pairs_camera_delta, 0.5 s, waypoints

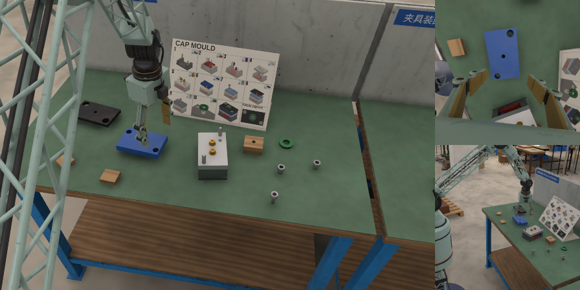R -217 -50 1220, -2 70 71, 50 -61 61, 120. Base. Camera 943, 2 -70 -71

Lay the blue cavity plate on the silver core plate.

position x=-59 y=+8 z=+21 rotation rx=+0.5 ry=-10.2 rz=-10.1 | base forward=+0 left=+0 turn_left=+0.0
